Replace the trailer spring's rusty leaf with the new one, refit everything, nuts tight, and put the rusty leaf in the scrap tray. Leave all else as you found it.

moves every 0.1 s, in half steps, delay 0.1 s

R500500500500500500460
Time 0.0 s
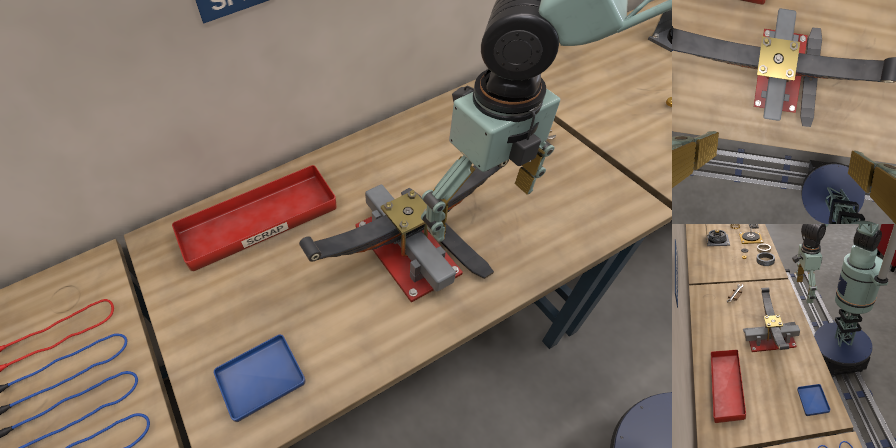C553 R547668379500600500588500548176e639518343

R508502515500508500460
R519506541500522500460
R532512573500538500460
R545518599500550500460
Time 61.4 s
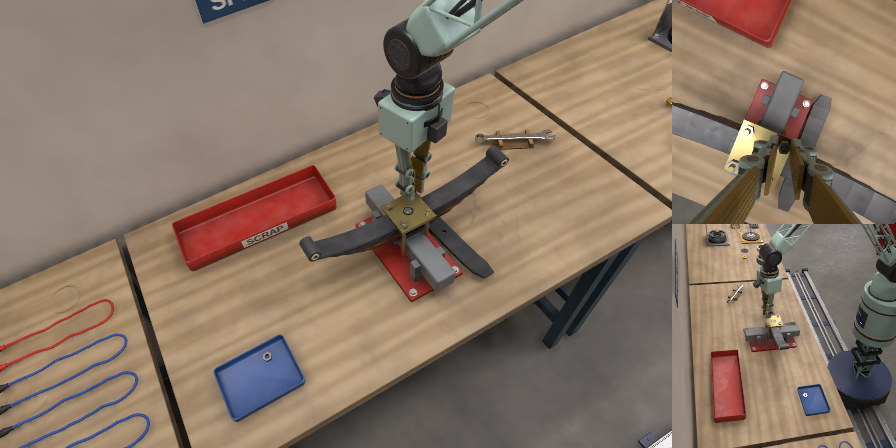C553 R523695421500600500565500576018e576531352

hold
hold
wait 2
R500496500
R500492500
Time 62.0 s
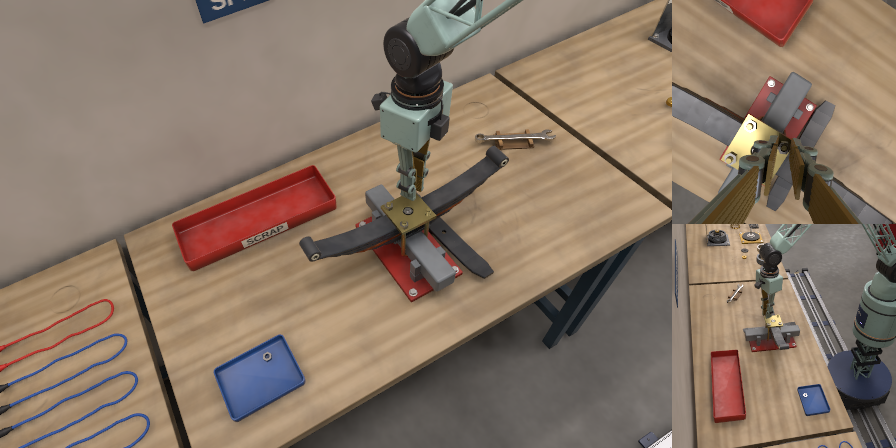C553 R523695421500600500562500579018e576531352

R500488500
R500484500
R497472495
R489462488498502500500
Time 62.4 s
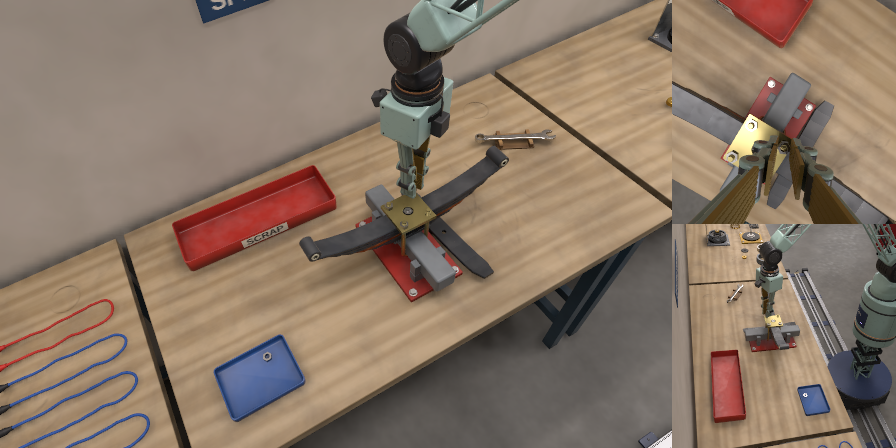C553 R523693421500600500562500579018e577530351

R468464467500506500500
R445474444500508500500
R424480421500510498500
R415480412498512500500
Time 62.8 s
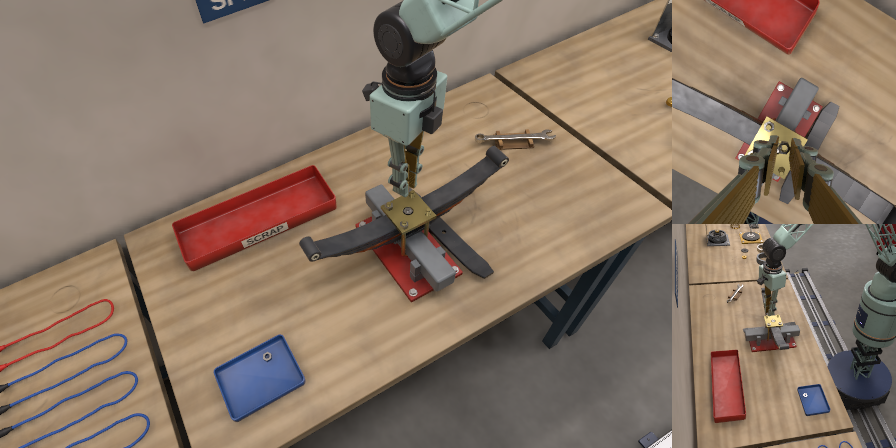C553 R514685412500600501566499576018e574526341

R412480407498514500500
R412480407498514502500
R410482407495512503500
R410486407495512503500
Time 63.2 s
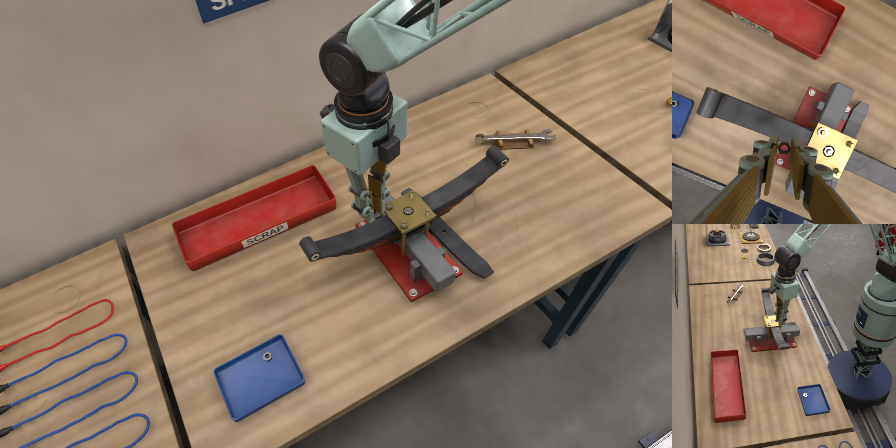C553 R495681392502600502573498568018e566525330

R410494407496514501500
R412502407498514502500
R421512417497512504500
R431522428497510504500
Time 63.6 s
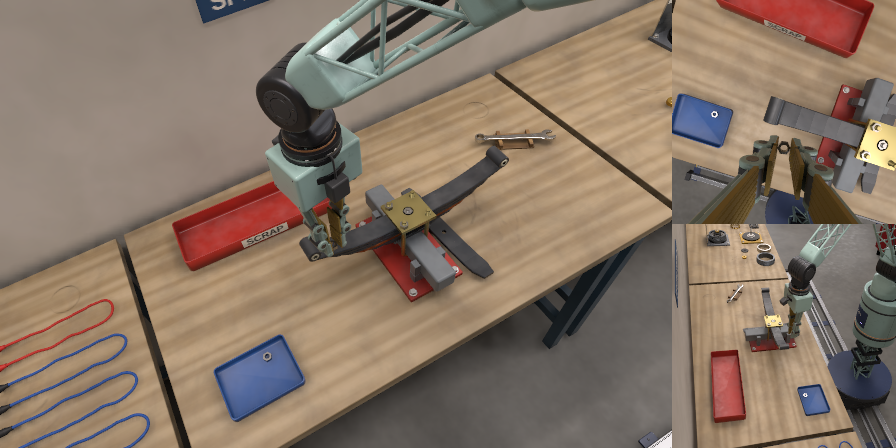C553 R476680372502600501580498561018e556527320

R442546440497508504500
R445572444497508504500
R445590444497508504500
R443598442497508504500
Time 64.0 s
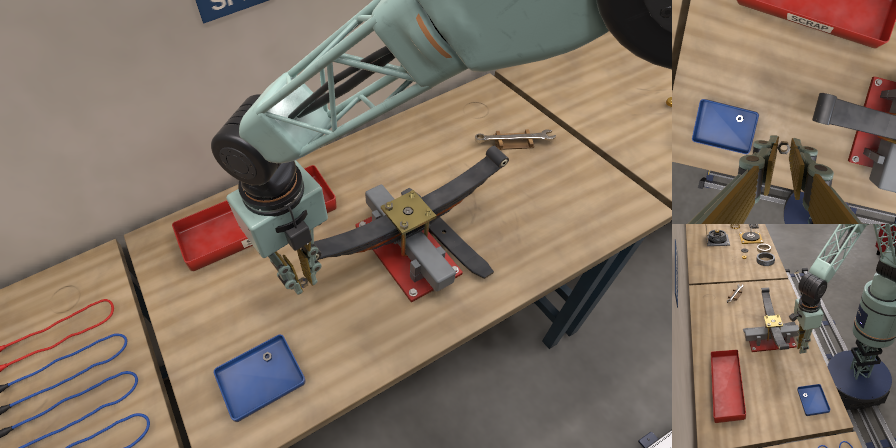C553 R463691359502600501583498555018e543535317

R442602440499508504500
R443600442499508504500
R447594444499508504500
R452586451499506504500
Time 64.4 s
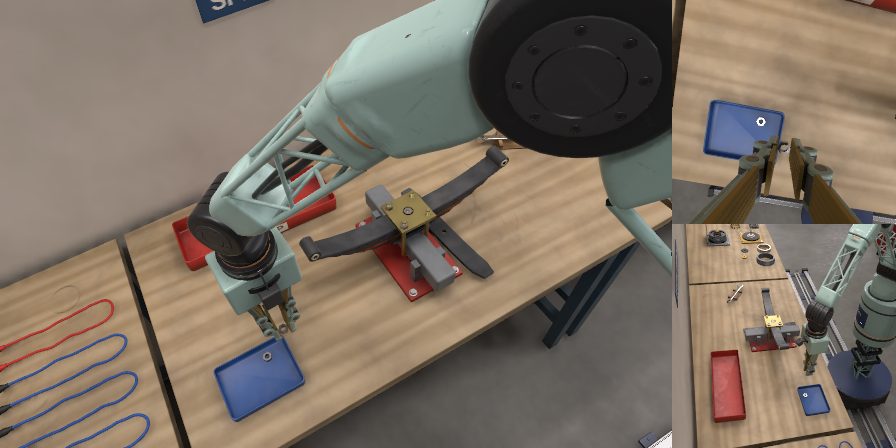C553 R451712346502600500587498550018e527548314

R466566465499504504500
R480542481
R493520495499502506500
hold
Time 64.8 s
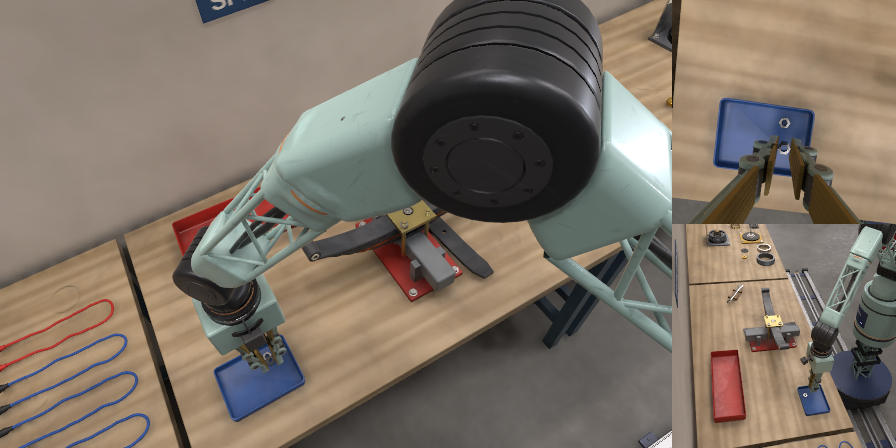C553 R444724339502600500588498547018e521555312

R502500502
hold
hold
hold
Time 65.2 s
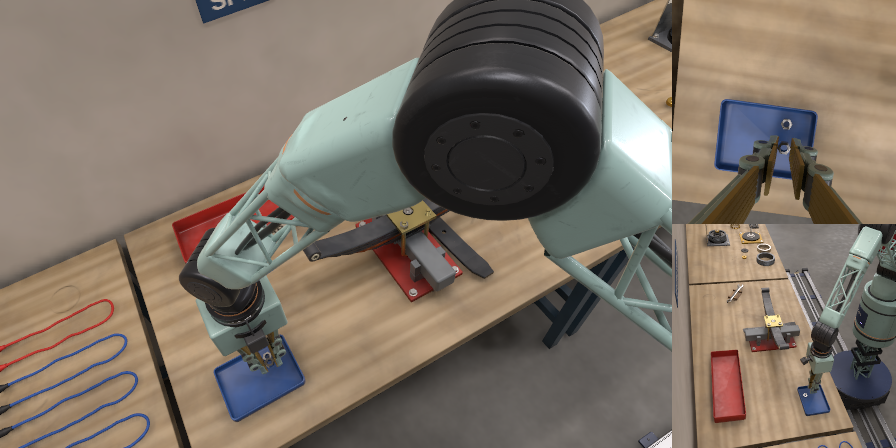C553 R445725340500600500588500547018e521554313

hold
R500502500
hold
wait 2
R502518500
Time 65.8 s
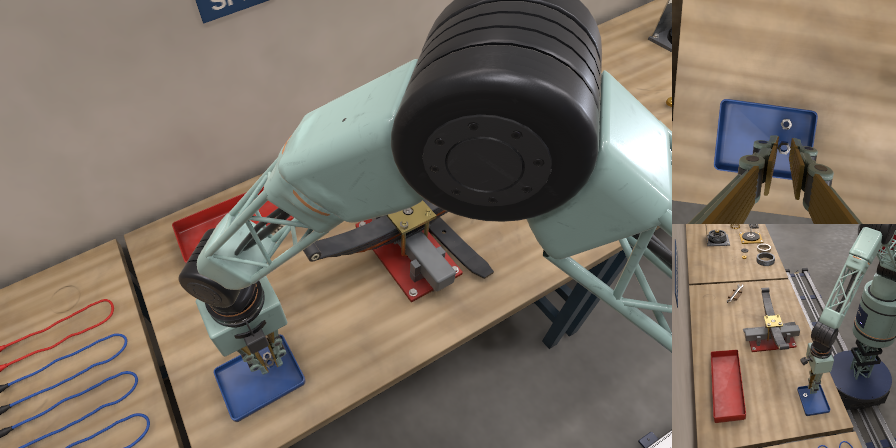C553 R445725340500600500588500547018e521554313

R502538498
R500542498
R500532498
R500518500
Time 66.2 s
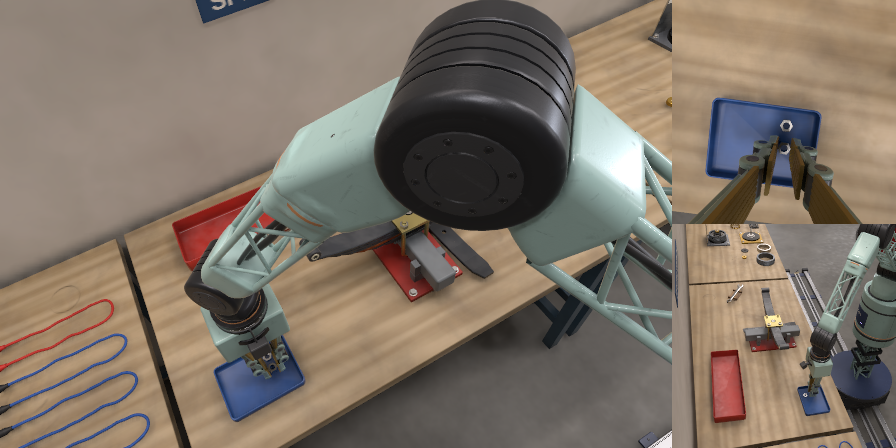C553 R445733339500600500588500547018e518559314

R500510500500500500510
R500504500500500500505
hold
hold
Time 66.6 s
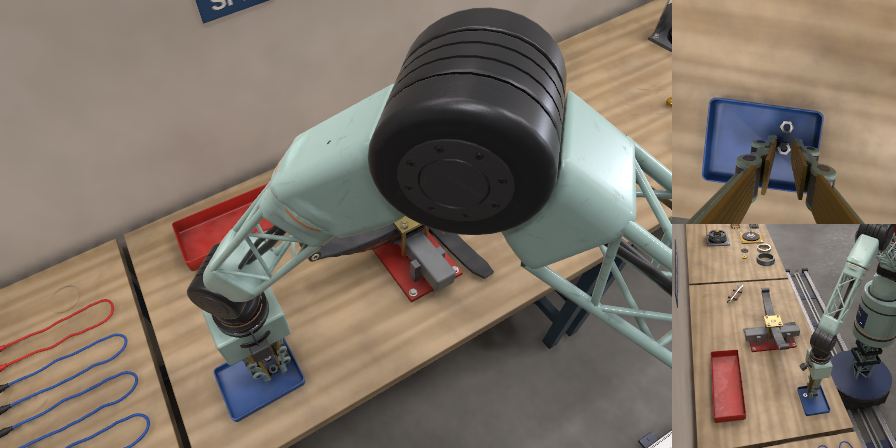C553 R445734339500600500588500547023e517560314

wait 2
R500472500
R503440505500498500500
R519408521500494500500
R533398539500488500500
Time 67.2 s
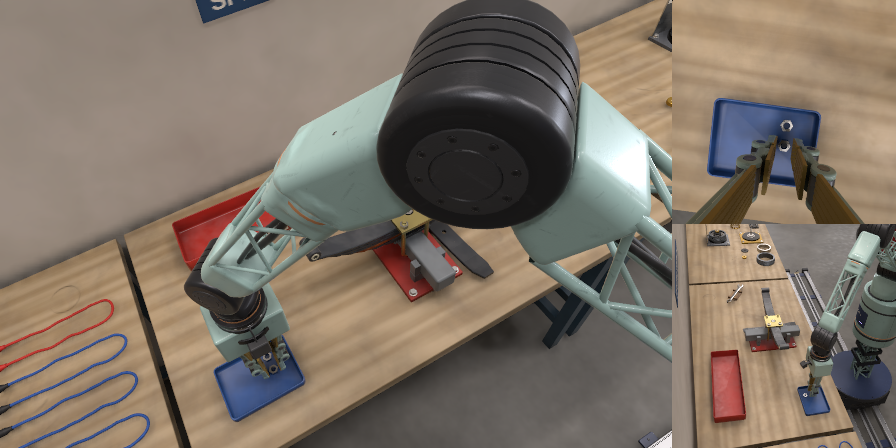C553 R445725340500600500588500548023e523552313

R545394553498484498500
R550392559498482498500
R554396564498482498500
R556396564500482498500
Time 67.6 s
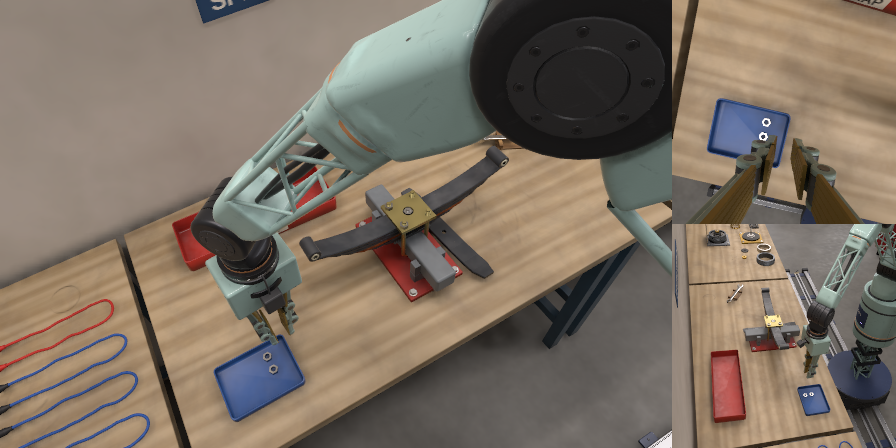C553 R455703352499600500582501558023e539538317

R556400566501480496500
R561408571501478496500
R572434582501476496500
R580462594501472496500
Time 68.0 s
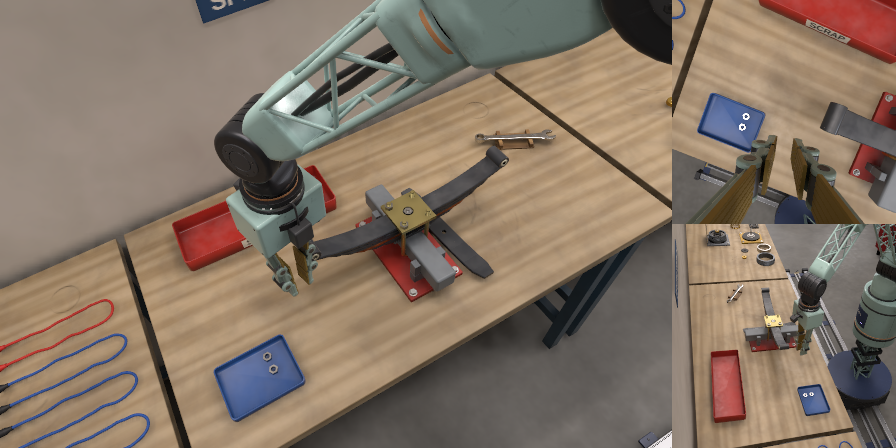C553 R468682366498600500572501570023e555528320

R583488600501470496500
R587502603501470496500
R589512603503470496500
R587522601503470496500
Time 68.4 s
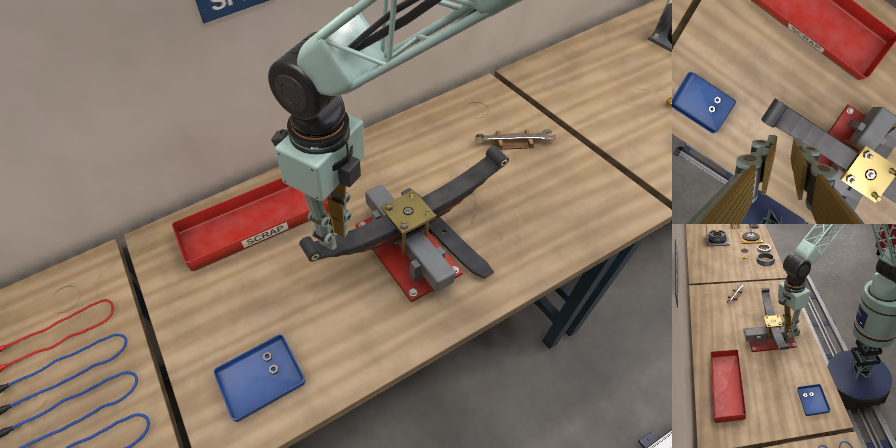C553 R486680387499600499555502584023e564526331

R587528599503470496500
R584532596503472496500
R572534582502476498500
R554536562504482499500
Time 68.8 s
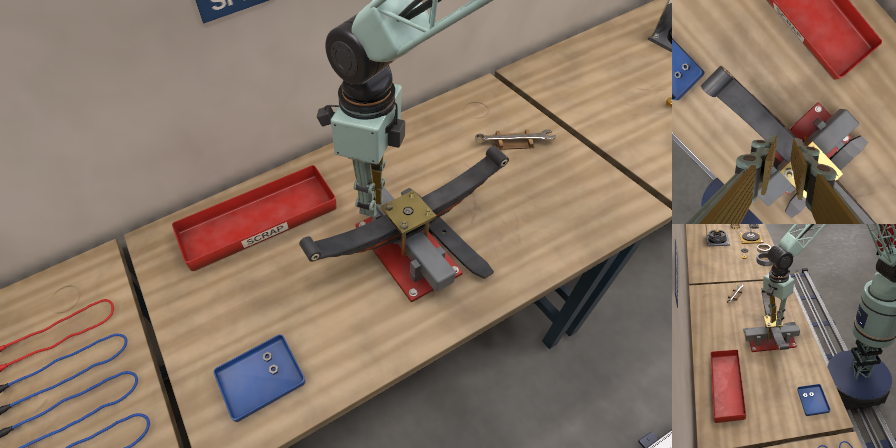C553 R504685407499600498535502593023e571529343

R530538534505490497500
R511540512
R500540502
R500534500
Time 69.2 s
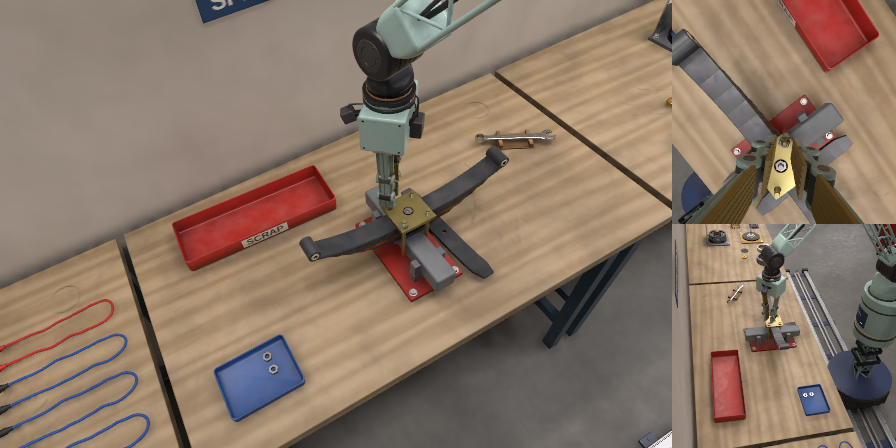C553 R510694414500600499529501596023e569533349

R500520500
hold
hold
hold
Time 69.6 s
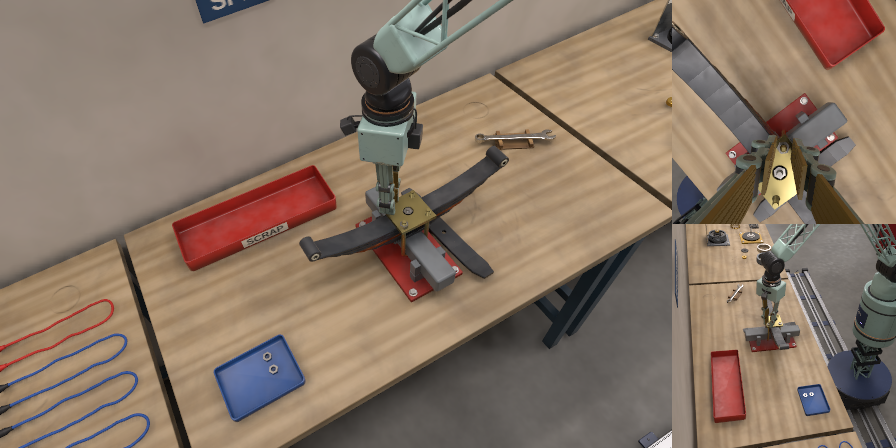C553 R510697414501600500529500596023e569534349

R511500495
R521500491
R522500487
R506500489
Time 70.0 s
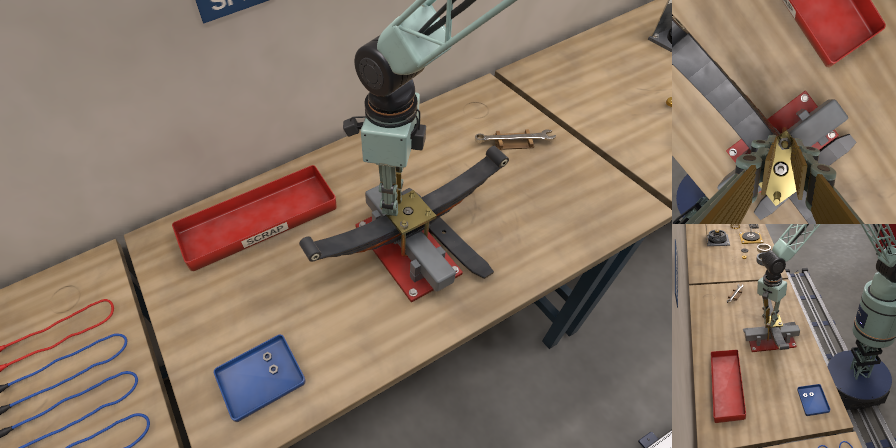C553 R513697413500600500529500596023e570532348

R472500500500500500500
R444500515
R453500522
R489500523
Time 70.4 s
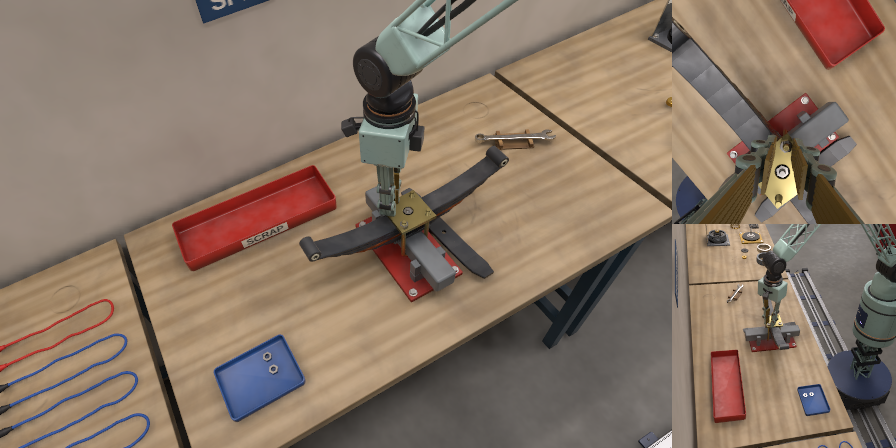C553 R506697414501600500529500596024e566535349

R535500507
R560500488
R545500478
R511500479
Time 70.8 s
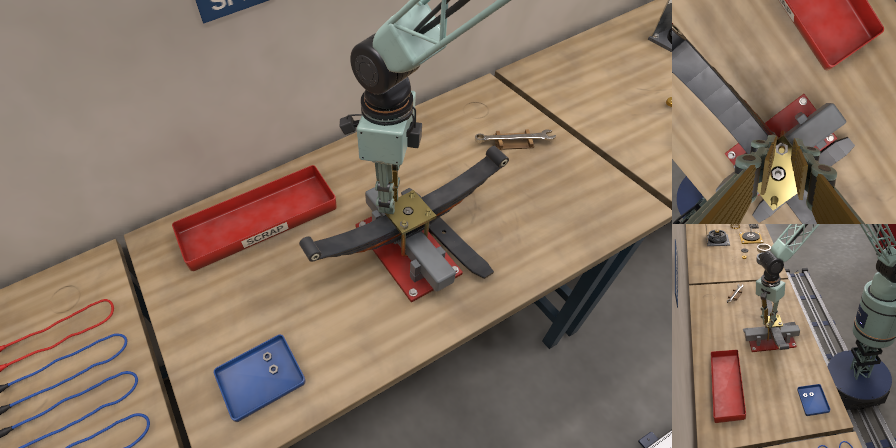C553 R513697413500600500529500596023e571532349

R463500493
R440500512
R455502522
R489502523
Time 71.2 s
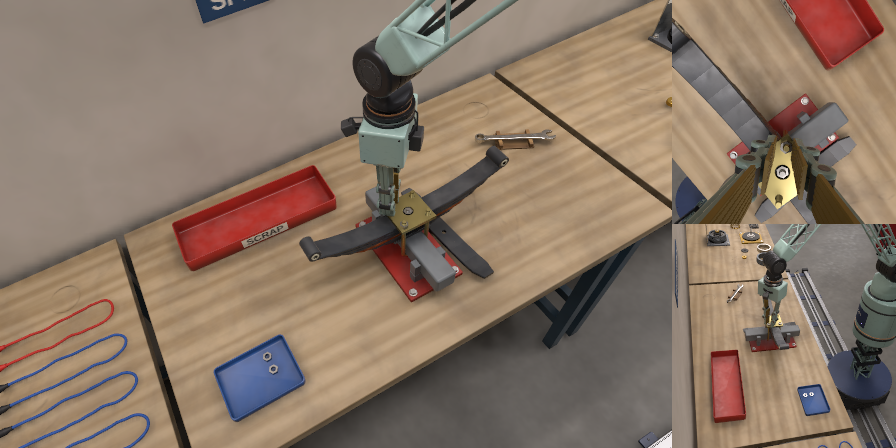C553 R506697414501600500530499596023e566535349

R537500507
R560500488
R547498478
R511500479
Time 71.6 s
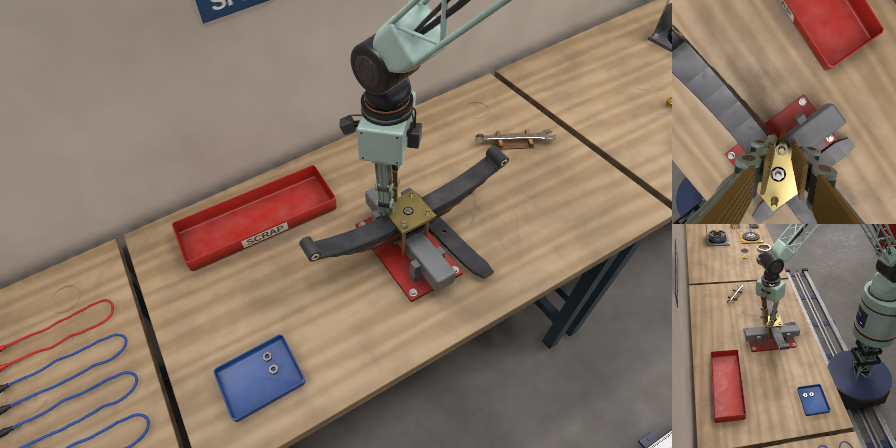C553 R513697413499600500529500596024e571532348

R465500493
R440500512
R452502524
R491502523
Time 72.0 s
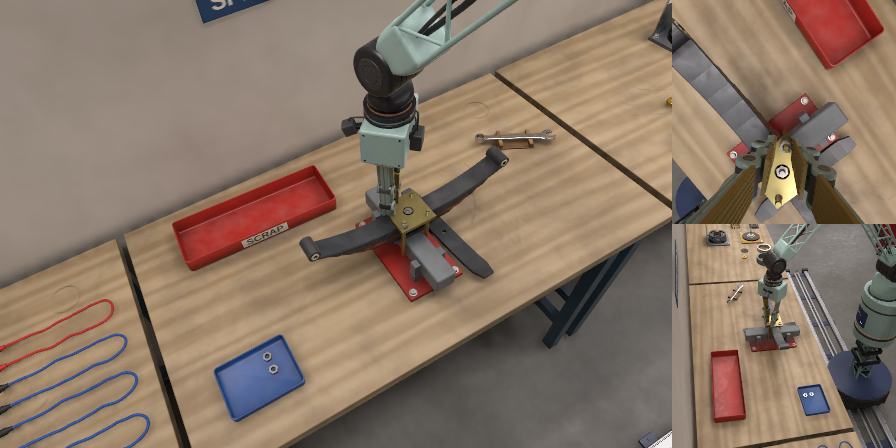C553 R506697414500600500529500596024e566535349

R537500507
R560498486
R547498478
R511500479
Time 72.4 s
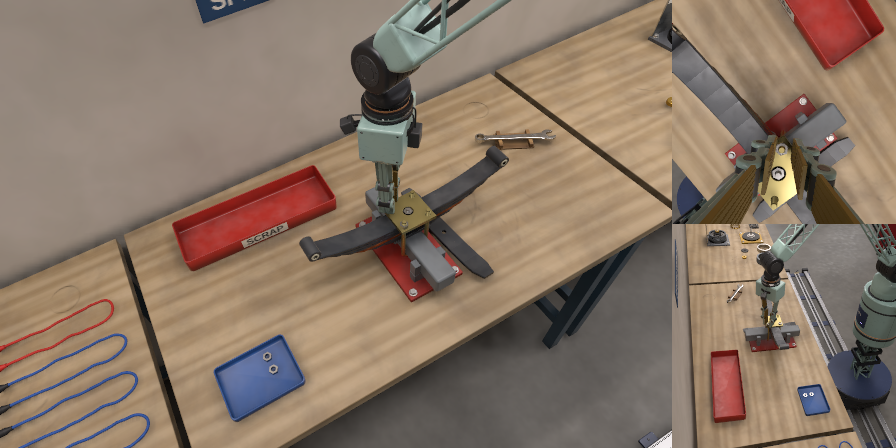C553 R513697413500600500529500596024e571532348

R465502493
R440500512
R452502524
R491502523
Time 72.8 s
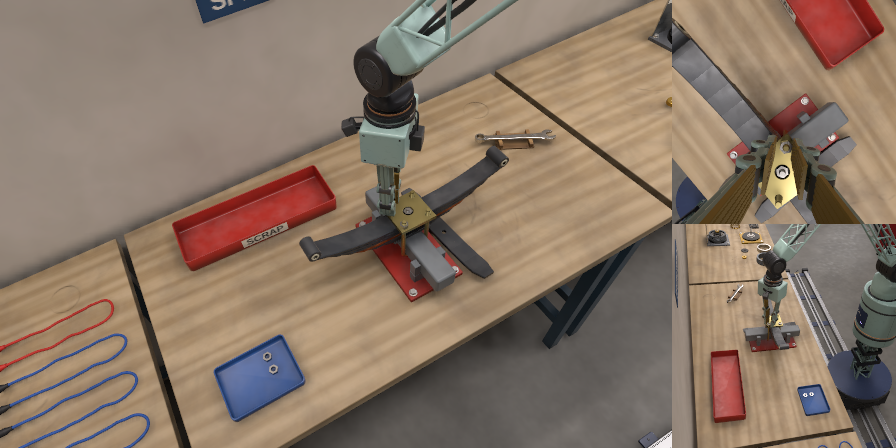C553 R506697414500600500530500596024e566535349

R537500507
R560498486
R547498478
R511500477
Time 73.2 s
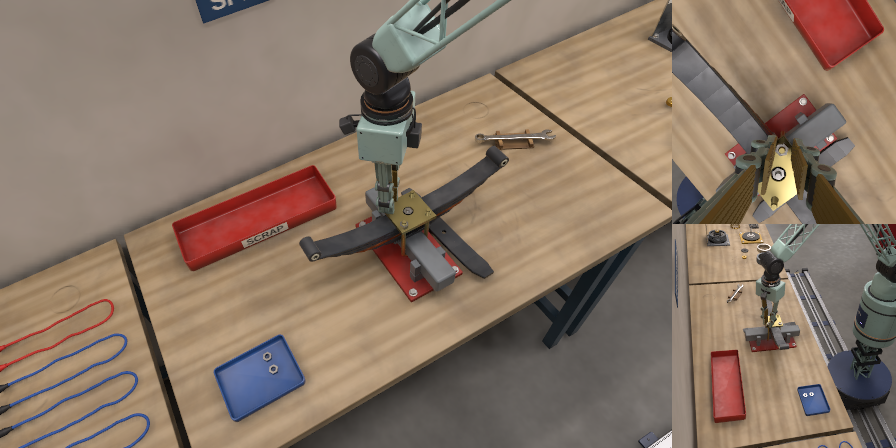C553 R513697413499600500529500596024e571532349

R465500493
R440500512
R454502524
R489502521
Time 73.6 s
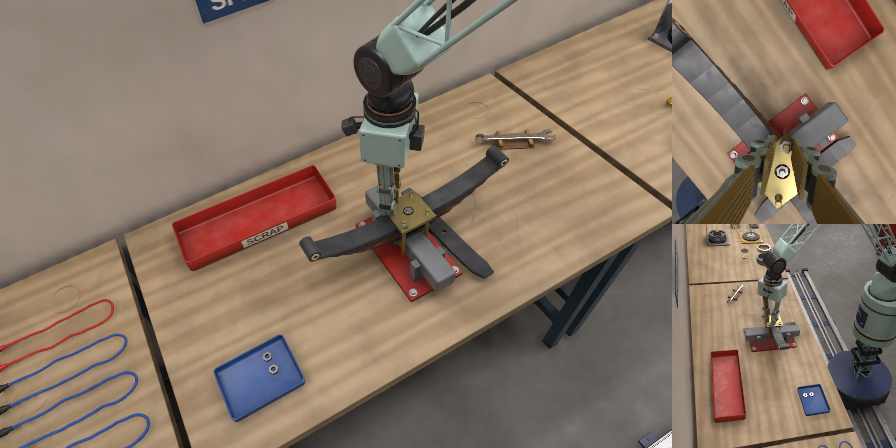C553 R506697414500600500530500596023e566535349

R537500507
R560500488
R547498478
R511500479
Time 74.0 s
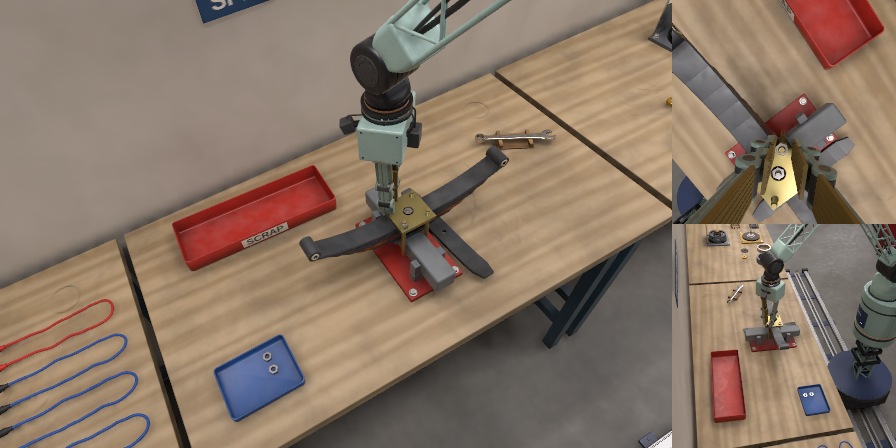C553 R513697413500600500529500596024e571532349

R465500493
R440500510
R450502511
hold
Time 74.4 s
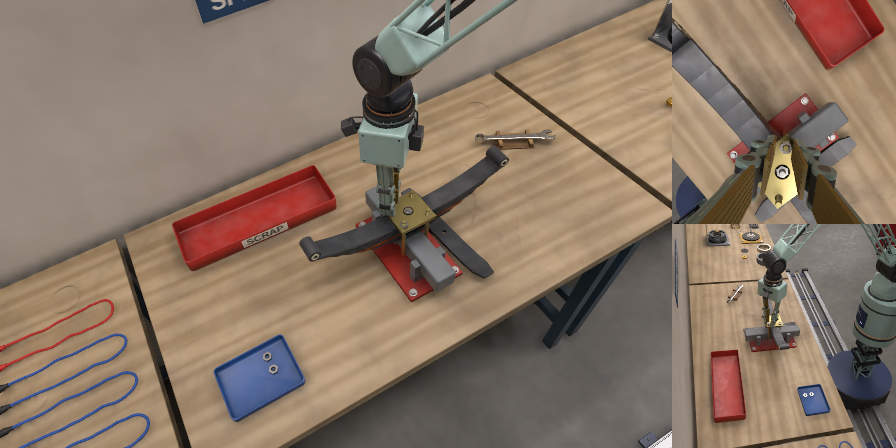C553 R506697414501600500530500596024e566535349

R496502497
hold
R500502498
R503502508
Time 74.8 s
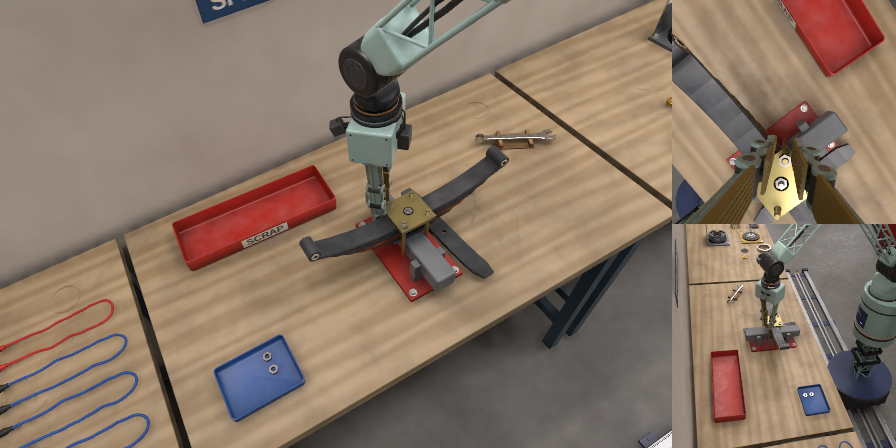C553 R505697414501600501529499596024e566535349

R512500518
R537500507
R560500488
R547498478
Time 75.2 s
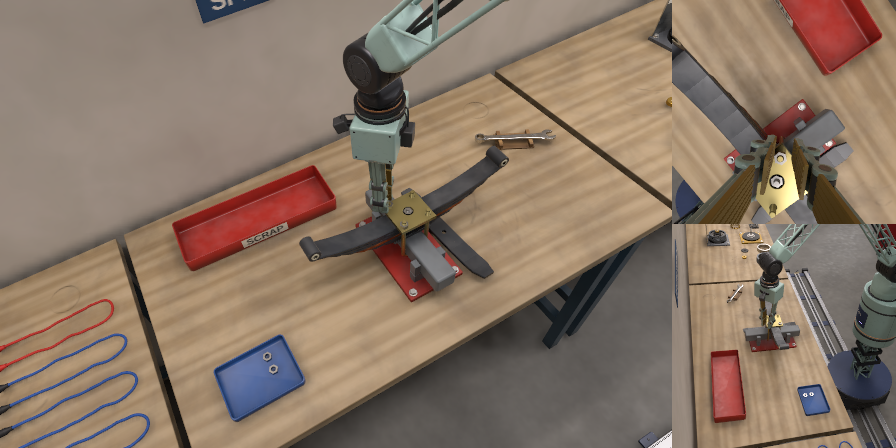C553 R509697415500600500529500596024e570533349

R511500477
R465500493
R440500514
R452502524
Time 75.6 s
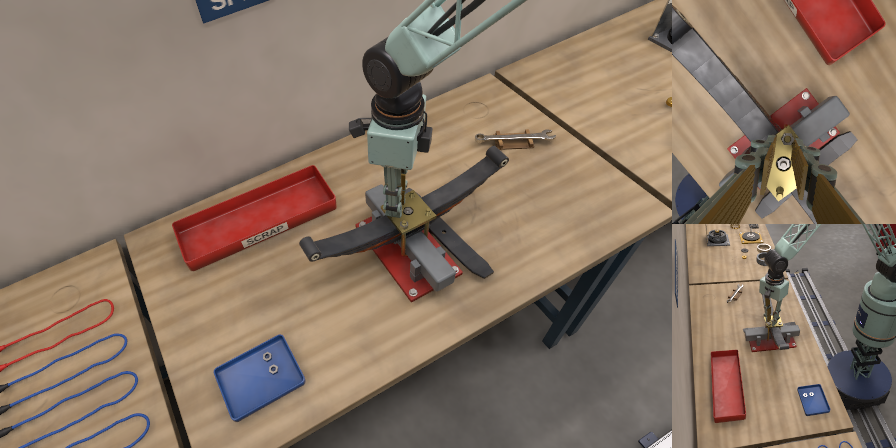C553 R510697413500600501530499595024e568534349

R491502521
R537500507
R560498488
R547498478
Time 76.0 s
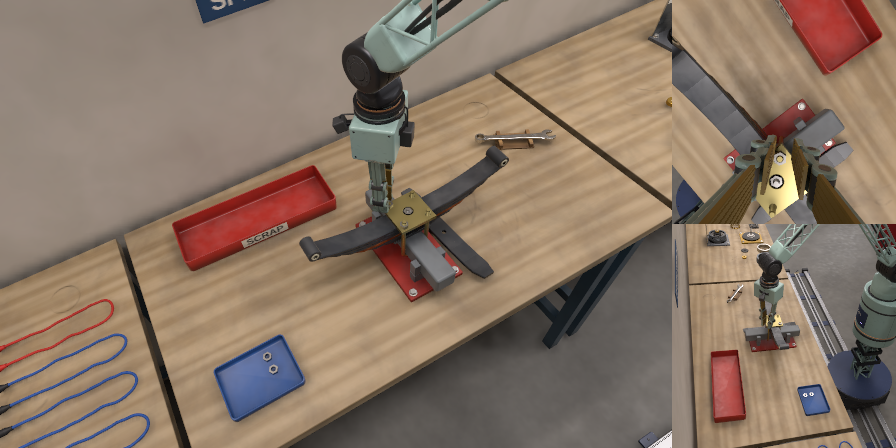C553 R510697415501600500529500596024e569533349

R511500479
R463500493
R440500512
R457502522
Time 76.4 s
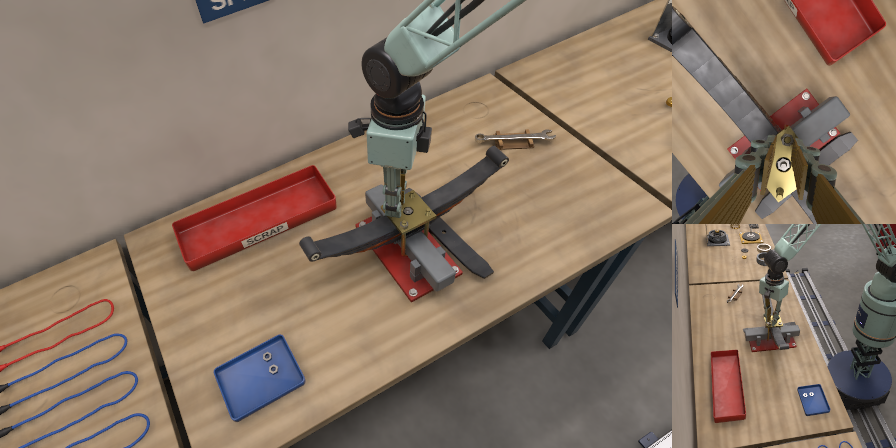C553 R509697413500600501530500596024e568534349

R493502521
R537500507
R558500490
R540496485
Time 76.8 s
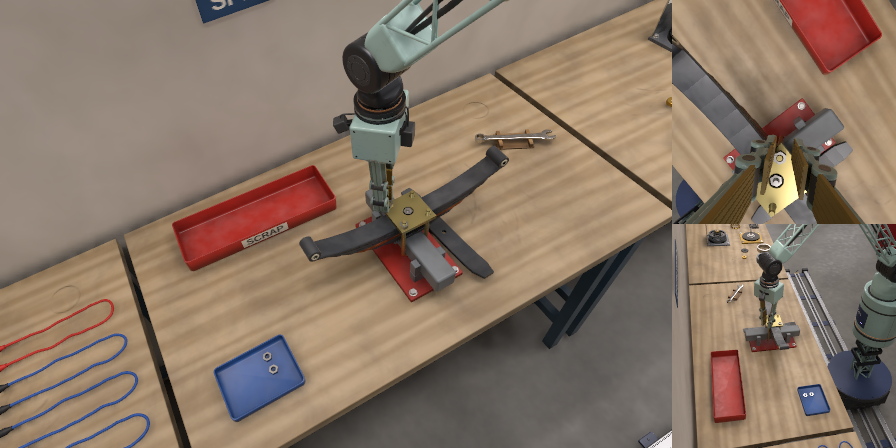C553 R510698415501600500529500596024e570533349

R505498493
R480502499
R480500501
R485500504
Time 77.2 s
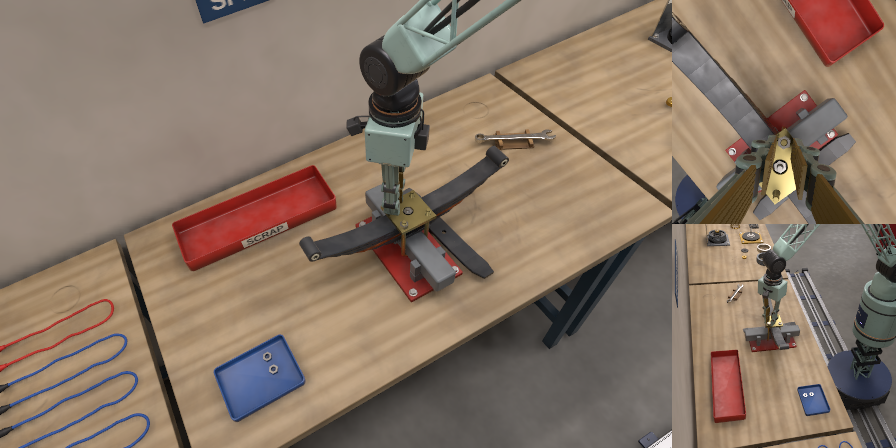C553 R511697413500600500529500596023e569533349

hold
hold
hold
R500498500500472500500
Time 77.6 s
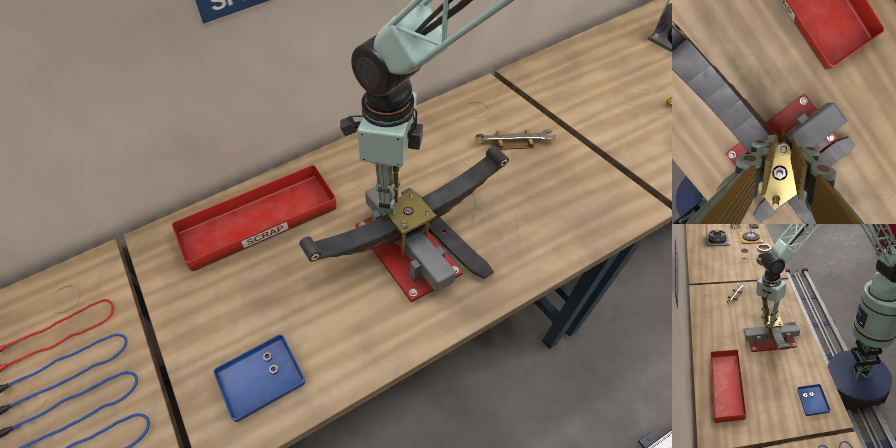C553 R510697414500600500529500596023e569534349

R500496500500442500500
R500494500500432500500
R500496500500436500476
R500498500500460500500
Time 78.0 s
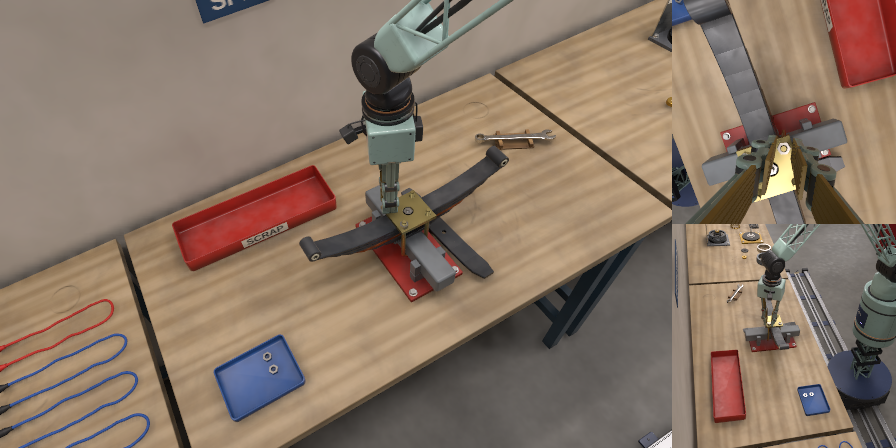C553 R510696414500600500484500599023e569533349

hold
hold
hold
hold
R500498500500466500500
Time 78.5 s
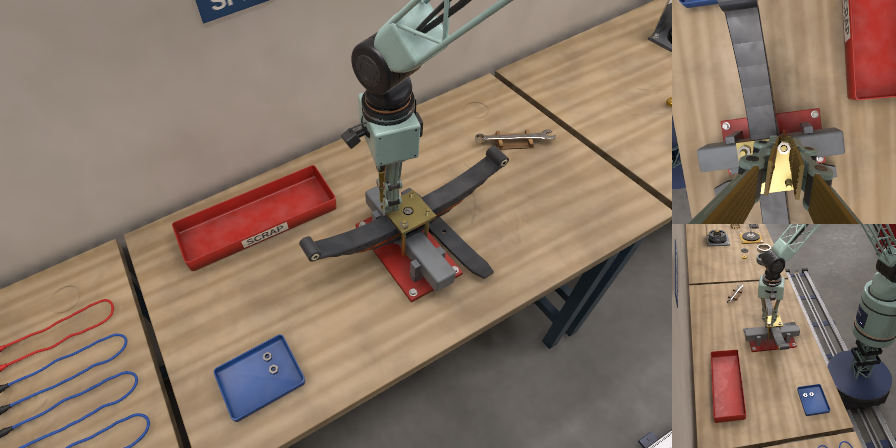C553 R510696414500600500478500598018e569533349

R500496500500432500500
R500496500500420500500
R500496500500420500500
R500498500500436500500
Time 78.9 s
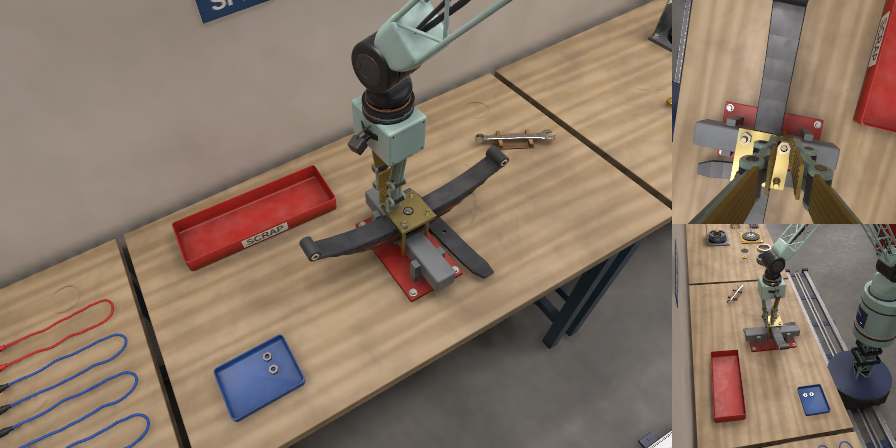C553 R510696414500600500436500577018e569533348

R500498500500468500500
R500500500
hold
hold
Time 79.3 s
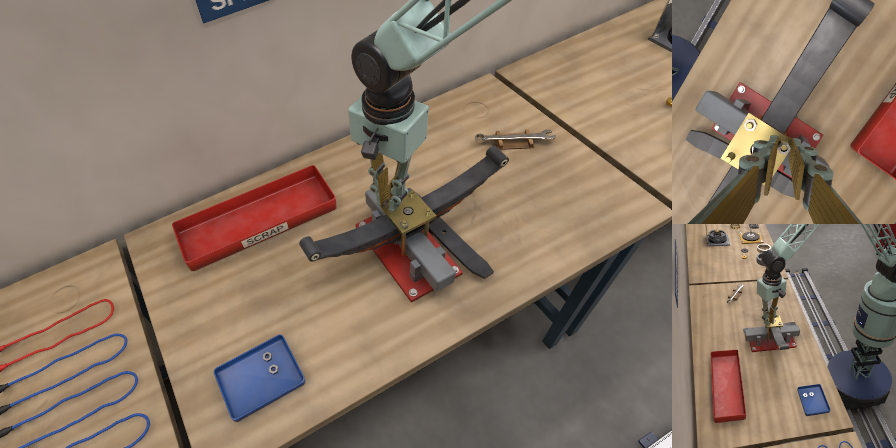C553 R510695414500600500421500561018e569533348

R500496500
R500492500
R500486500
R500482500
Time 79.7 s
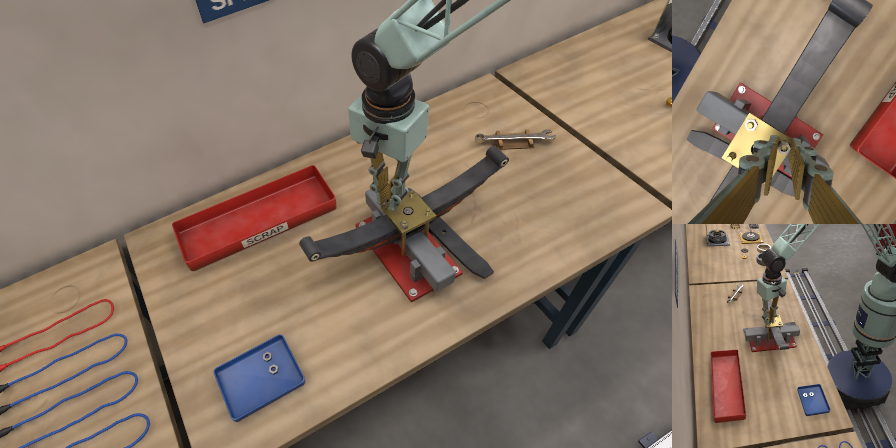C553 R510694414500600500421500561018e570532347

R496472497498498500500
R491464489498496500500
R474464466500486500500
R455470441500476500500
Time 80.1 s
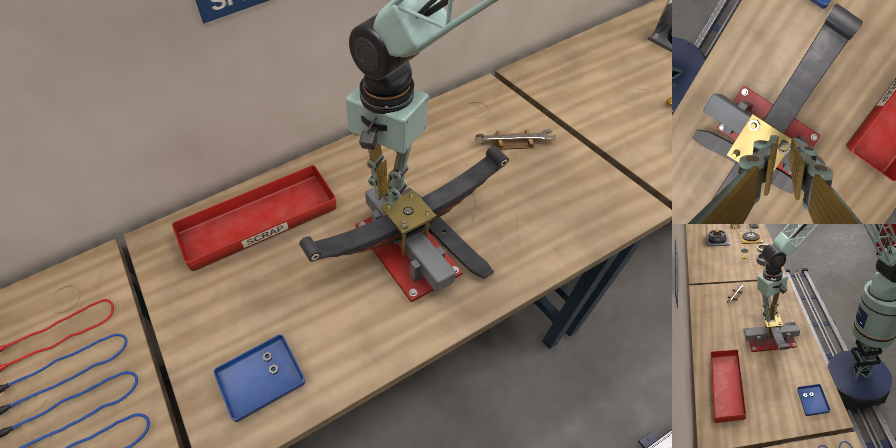C553 R507687411499600500418500557018e571529344

R438472419500468498500
R430474408498464498500
R427474401498460500500
R424478403498460502500
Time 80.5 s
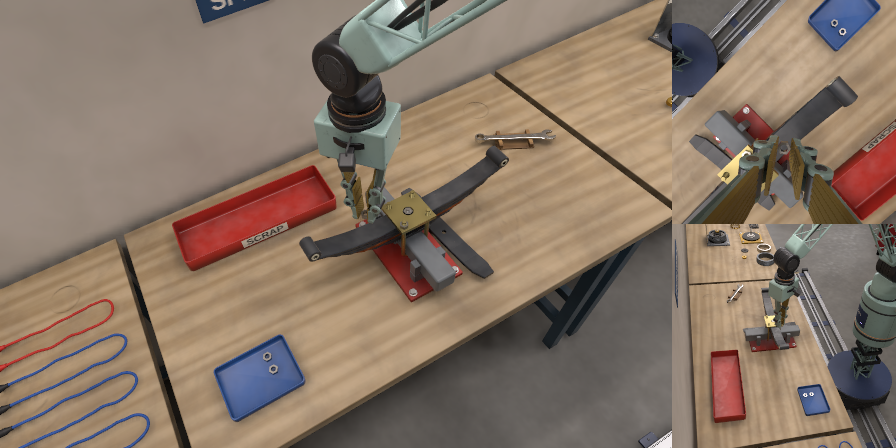C553 R493681392501600501406501534018e565526331

R425486401496460501500
R425500401496460501500
R428526405496462501500
R434548410496464501500
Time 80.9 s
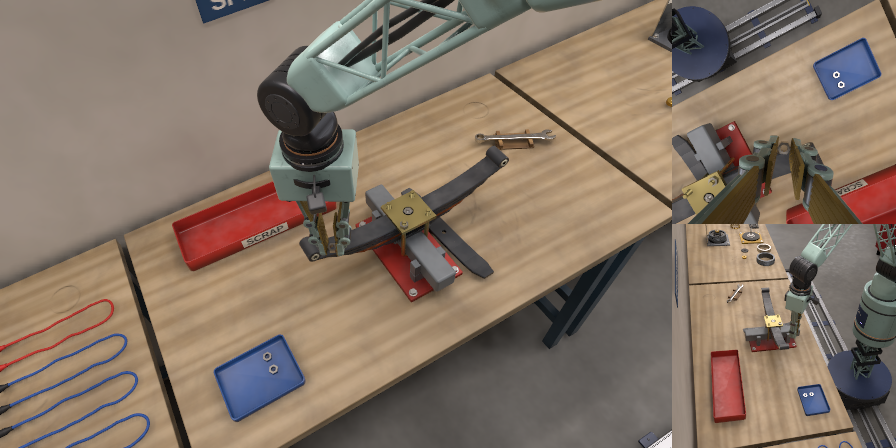C553 R477681371502600501400502505018e557526321

R438572419495466503500
R444584424497470504500
R445588428497472504500
R447590428497472504500
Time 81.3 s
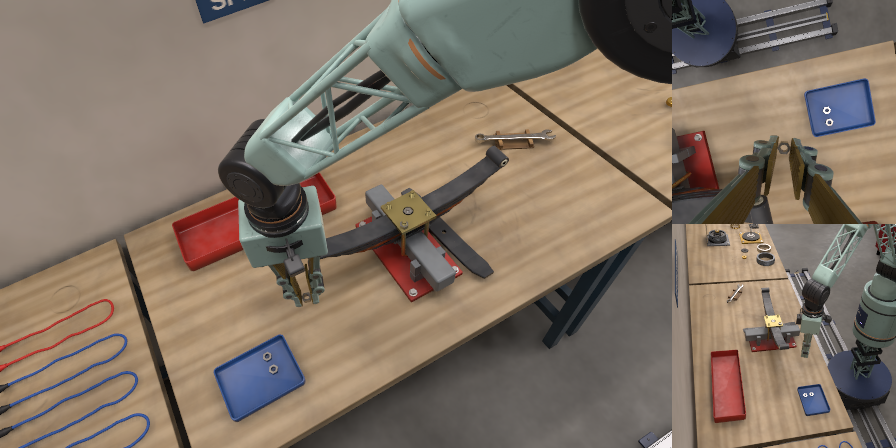C553 R464698354502600501402502481018e543535316

R447590428497472504500
R447588428497472504500
R450582435499472504500
R455576443499476504500
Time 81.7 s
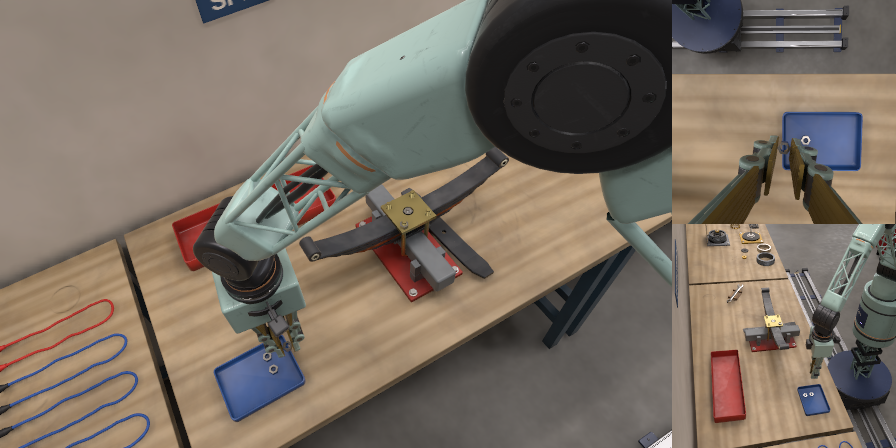C553 R453716339502600501408502460018e528546311

R469558459497484504500
R483538477497492504500
R495518493
hold
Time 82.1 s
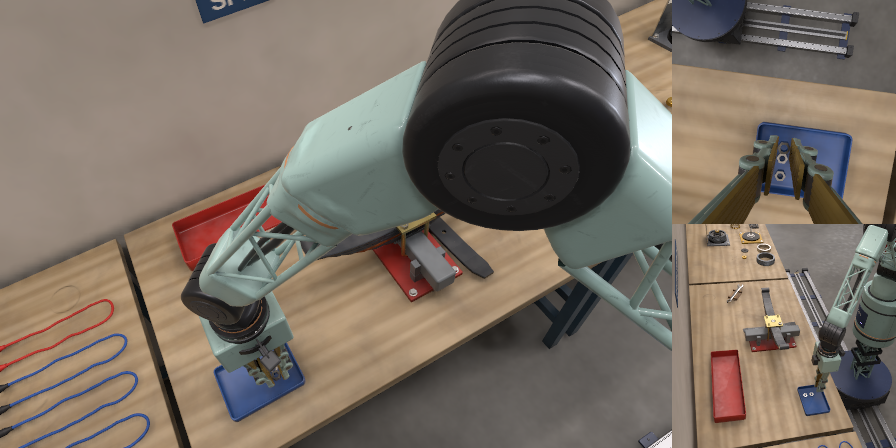C553 R448725332501600500412501453018e522552309

R502502502500500502500
hold
R500500500
R500504502
